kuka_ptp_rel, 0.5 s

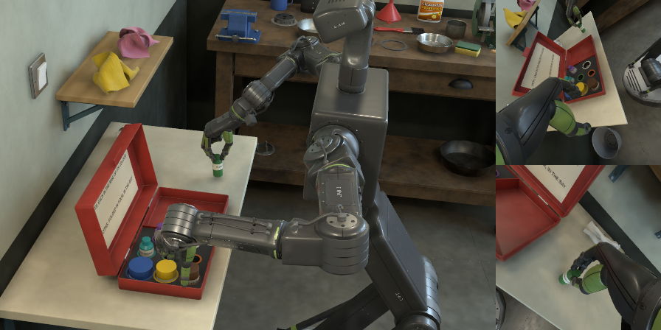R joints 63 68 -83 140 -145 69 -113, 374 -198 918, 1 0 -100, 98 21 1, 9, tips 15 33 124, 25 57 126, 6 58 126, -10 42 57, -22 41 52. L joints 55 102 -61 111 129 -65 -69, 321 400 1004, 1 1 -100, -35 94 0, 63, tips 15 -8 125, 24 -85 126, 7 -86 126, -10 -40 66, -22 -39 60. Torso joints 441. Base. Camera 37 1476 1965, 12 -84 -53, -98 -17 5

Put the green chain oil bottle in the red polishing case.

R: PTP_REL {A1 5.87, A2 -9.48, A3 2.95, A4 -1.95, A5 8.07, A6 5.65, A7 -3.57}
R: GRIP(0.0)
R: SET_little({little_x -0.6, little_y 1.7, little_z -1.6})
L: GRIP(62.8)
